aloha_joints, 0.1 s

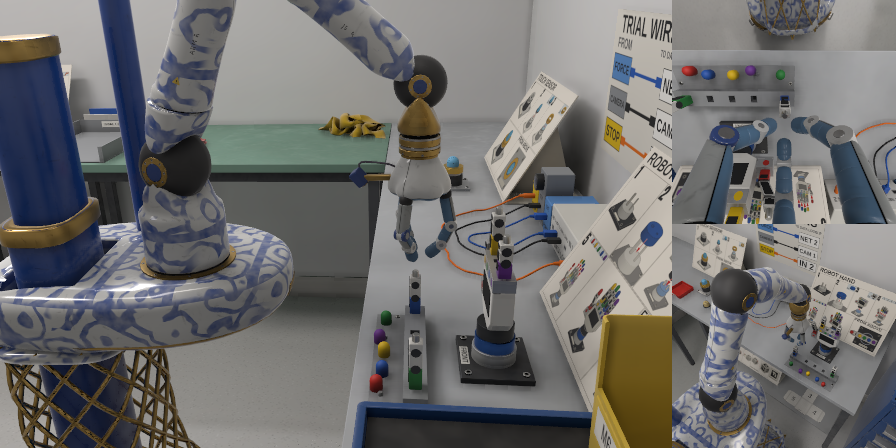R joints 21 16 13 117 -5 48 -61, 444 -61 935, 0 0 -100, 55 83 0, 20, tips 0 -18 146, 16 9 147, -15 9 146. Torso joints 500. Base. Camera 378 -903 1311, -7 93 -37, 100 6 -4
[0.360, 0.271, 0.229, 2.040, -0.081, 0.835, -1.070, 0.14, 0.000, -0.018, 0.146, 0.016, 0.009, 0.147, -0.015, 0.009, 0.146, 0.500, 0.000, 0.000, 0.000]

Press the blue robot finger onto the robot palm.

[0.352, 0.287, 0.228, 2.071, -0.088, 0.784, -1.056, 0.14, 0.000, -0.017, 0.146, 0.016, 0.009, 0.147, -0.015, 0.009, 0.147, 0.500, 0.000, 0.000, 0.000]
